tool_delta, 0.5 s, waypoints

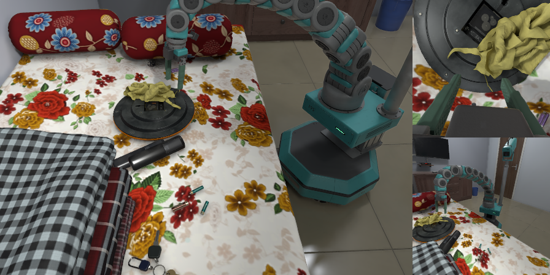R -120 664 962, -12 99 -6, -64 -3 77, 63. Camera 771, -1 70 71, 100 1 0

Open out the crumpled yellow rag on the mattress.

R498506526498504533497
